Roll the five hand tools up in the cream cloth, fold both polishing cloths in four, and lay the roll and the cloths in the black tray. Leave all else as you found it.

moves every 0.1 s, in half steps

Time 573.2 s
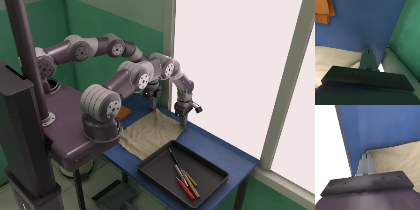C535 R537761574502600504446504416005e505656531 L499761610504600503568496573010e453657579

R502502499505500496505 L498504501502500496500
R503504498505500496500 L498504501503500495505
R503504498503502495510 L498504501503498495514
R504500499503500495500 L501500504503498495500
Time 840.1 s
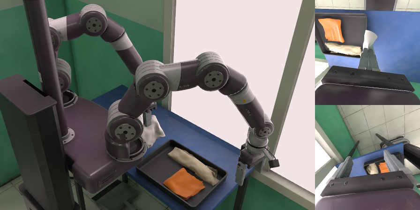C535 R586725457500600500420500439093e539616453 L495720520509599488438515577004e448607520

L542504450
L542506450
L543506448
L543506448
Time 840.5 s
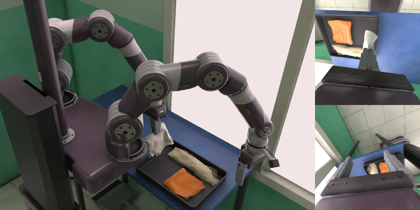C535 R586725457500600500420500439093e539616453 L504722509509599489438515577004e455610515

L542508450
L540508451
L539508452
L535508454
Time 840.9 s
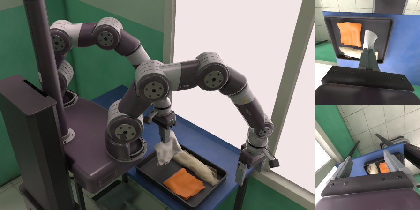C535 R586725457500600500420500439093e539616453 L512724500509599489438515577004e461614510

L529506465
L517504479
L507500489
hold
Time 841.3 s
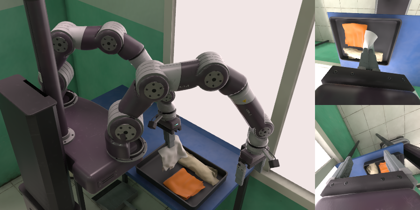C535 R586725457500600500420500439093e539616453 L517725494510599488438515577004e464616507

hold
hold
hold
hold
